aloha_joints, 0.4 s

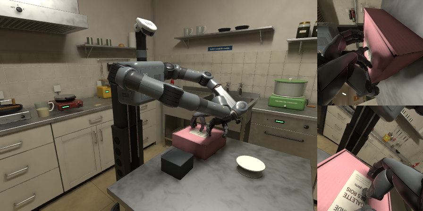R joints 77 10 -90 60 -52 83 67, 361 144 102, -12 3 -99, -97 21 12, 41, tips 18 18 124, 26 76 125, 6 76 125, -15 76 121. L joints 62 57 -92 72 -27 80 -9, 493 109 104, 11 -79 -61, 99 14 0, 59, tips 17 -9 123, 27 -84 125, 6 -85 124, -16 -85 121. Torso joints 770. Base. Camera 727 -779 512, -56 78 -26, 81 58 -1
[1.079, 0.994, -1.603, 1.250, -0.471, 1.400, -0.157, 0.62, 0.017, -0.009, 0.123, 0.027, -0.084, 0.125, 0.006, -0.085, 0.124, -0.016, -0.085, 0.121, 1.336, 0.179, -1.566, 1.040, -0.912, 1.448, 1.168, 0.43, 0.018, 0.018, 0.124, 0.026, 0.076, 0.125, 0.006, 0.076, 0.125, -0.015, 0.076, 0.121, 0.770, 0.000, 0.000, 0.000]

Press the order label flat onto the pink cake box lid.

[1.077, 0.989, -1.604, 1.242, -0.477, 1.385, -0.165, 0.59, 0.017, -0.008, 0.123, 0.026, -0.078, 0.125, 0.006, -0.084, 0.124, -0.016, -0.085, 0.121, 1.331, 0.169, -1.567, 1.119, -0.923, 1.392, 1.234, 0.45, 0.016, 0.017, 0.124, 0.026, 0.076, 0.125, 0.006, 0.076, 0.125, -0.015, 0.076, 0.121, 0.770, 0.000, 0.000, 0.000]
